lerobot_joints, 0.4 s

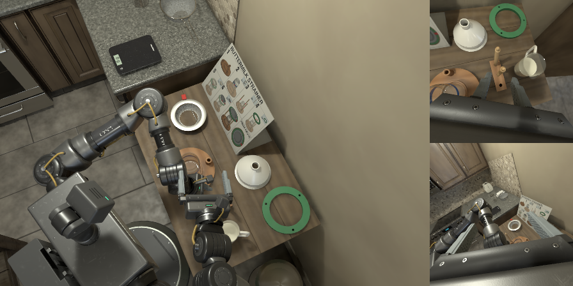R joints 119 48 -44 137 -67 7 -18, 386 -108 646, 54 79 -29, 78 -60 -18, 110. L joints 104 -3 -102 119 -66 -25 -13, 436 -81 224, 38 -35 -85, -68 -73 0, 42. Torso joints 758. Base. Camera 193 -336 1592, 27 27 -92, 75 -66 3
{"right_j1.pos": 119.0, "right_j2.pos": 48.4, "right_j3.pos": -44.3, "right_j4.pos": 137.5, "right_j5.pos": -67.1, "right_j6.pos": 7.1, "right_j7.pos": -18.1, "right_grip.pos": 100, "left_j1.pos": 103.6, "left_j2.pos": -2.8, "left_j3.pos": -101.9, "left_j4.pos": 119.3, "left_j5.pos": -66.1, "left_j6.pos": -24.9, "left_j7.pos": -12.6, "left_grip.pos": 38, "t1.pos": 757.5, "forward.pos": 0.0, "left.pos": 0.0, "turn_left.pos": 0.0}

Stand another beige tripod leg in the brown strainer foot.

{"right_j1.pos": 118.9, "right_j2.pos": 48.4, "right_j3.pos": -44.3, "right_j4.pos": 137.4, "right_j5.pos": -67.1, "right_j6.pos": 7.1, "right_j7.pos": -18.2, "right_grip.pos": 100, "left_j1.pos": 100.3, "left_j2.pos": -3.5, "left_j3.pos": -103.7, "left_j4.pos": 115.2, "left_j5.pos": -64.2, "left_j6.pos": -26.9, "left_j7.pos": -16.8, "left_grip.pos": 38, "t1.pos": 757.5, "forward.pos": 0.1, "left.pos": 0.0, "turn_left.pos": 0.0}
